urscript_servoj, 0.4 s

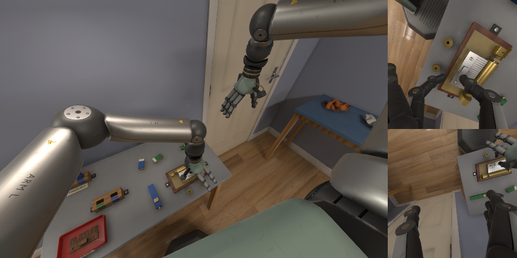R joints -29 135 31 103 -73 36 42, 502 -379 351, 0 0 -100, 0 100 0, 126, tips 0 -75 145, 23 74 147, 0 74 147, -23 74 147. L joints 94 -11 -110 89 -69 4 44, 403 -130 81, 0 0 -100, 83 55 0, 25, tips 0 23 145, 23 -102 129, 0 -20 147, -23 -103 129. Torso joints 786. Base. Camera 131 -30 695, 66 -23 -71, -34 -94 0
servoj([-0.5014, 2.3640, 0.5417, 1.7941, -1.2802, 0.6272, 0.7311]) # right
rq_move(0) # right
set_thumb([0.000, -0.075, 0.145]) # right
set_index([0.023, 0.074, 0.147]) # right
set_middle([0.000, 0.074, 0.147]) # right
set_ring([-0.023, 0.074, 0.147]) # right
servoj([1.6327, -0.2005, -1.9234, 1.5483, -1.2074, 0.0693, 0.7665]) # left
rq_move(204) # left
set_thumb([0.000, 0.023, 0.145]) # left
set_index([0.023, -0.102, 0.129]) # left
set_middle([0.000, -0.020, 0.147]) # left
set_ring([-0.023, -0.103, 0.129]) # left
set_torso([0.786])
set_base([0.000, 0.000, 0.0000])

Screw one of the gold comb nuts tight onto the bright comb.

servoj([-0.5019, 2.3649, 0.5381, 1.7967, -1.2741, 0.6259, 0.7347]) # right
servoj([1.5916, -0.2784, -1.9008, 1.5235, -1.2350, 0.0383, 1.3122]) # left
rq_move(207) # left
set_thumb([0.000, 0.021, 0.145]) # left
set_middle([0.000, -0.021, 0.147]) # left
set_ring([-0.023, -0.102, 0.129]) # left
set_torso([0.788])
set_base([0.000, 0.000, -0.0001])
